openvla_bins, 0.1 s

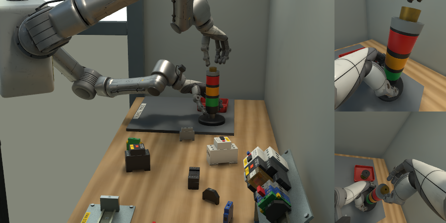R 170 -188 1831, 1 95 32, 74 -22 63, 41, tips 14 22 134, 25 80 135, 6 79 135, -11 80 132. L 171 -13 1889, 49 84 -24, -70 22 -67, 68, tips 12 -9 134, 25 -93 136, 6 -93 136, -11 -93 132. Base. Camera 656, -1 -95 -32

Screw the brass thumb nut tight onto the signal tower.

128 128 128 128 123 126 101 128 128 128 128 128 128 128 128 128 128 128 128 128 127 128 128 128 128 152 128 125 128 128 130 128 128 129 128 128 129 128 128 128 128
